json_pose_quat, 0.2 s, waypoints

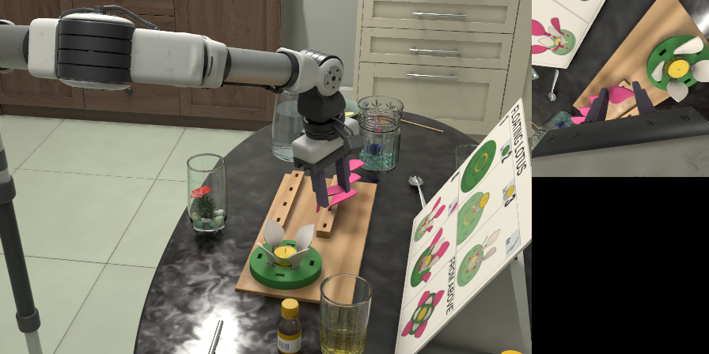R 776 281 115, 11 15 -98, -35 -92 -17, 42. Camera 1177 -743 742, -40 78 -48, 89 46 0
{"arm": {"position": [0.776, 0.281, 0.115], "rotation": [0.082, -0.979, 0.180, -0.039], "gripper": 0.042}}

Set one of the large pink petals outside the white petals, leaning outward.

{"arm": {"position": [0.771, 0.232, 0.130], "rotation": [0.071, -0.935, 0.343, -0.056], "gripper": 0.040}}
